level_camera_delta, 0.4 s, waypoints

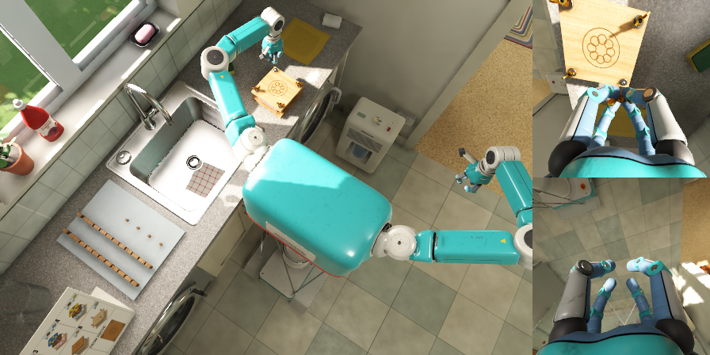R 676 1208 435, 0 100 0, 100 0 -10, 26, tips 0 -20 123, 20 0 123, 0 20 123, -20 0 123. L -5 1245 1010, 0 100 0, -95 0 -31, 8, tips 0 11 122, 11 0 122, 0 -11 122, -11 0 123. Base. Camera 1438, -2 93 35, 100 3 0

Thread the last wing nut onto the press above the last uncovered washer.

R500500500500500500501t500500500i500500500m500500500r500500500 L503572534501482500492t500485491i480500486m500522486r521500485 B500500500
